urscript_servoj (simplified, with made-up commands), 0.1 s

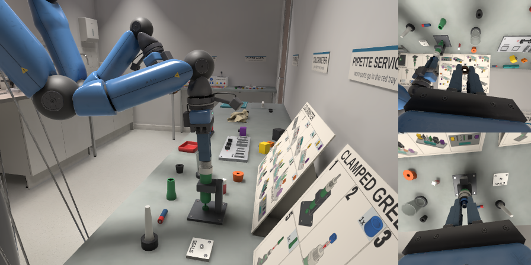R joints -9 26 83 -1 -104 -160, 593 -143 171, 8 -1 -100, -20 -98 0, 16. L joints -11 10 129 11 -108 -14, 509 90 315, 45 -28 -85, 52 86 0, 16. Torso joints 776. Base. Camera 532 -776 414, 7 96 -28, 100 -7 0
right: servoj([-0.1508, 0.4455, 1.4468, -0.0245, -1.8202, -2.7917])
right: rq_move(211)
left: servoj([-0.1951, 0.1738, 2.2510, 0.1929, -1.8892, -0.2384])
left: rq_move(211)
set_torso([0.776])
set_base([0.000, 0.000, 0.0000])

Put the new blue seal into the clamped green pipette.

right: servoj([-0.1500, 0.4452, 1.3999, -0.0230, -1.7778, -2.7914])
right: rq_move(255)
left: servoj([-0.1939, 0.1799, 2.2403, 0.1938, -1.8874, -0.2394])
left: rq_move(255)
set_base([0.000, 0.000, 0.0003])
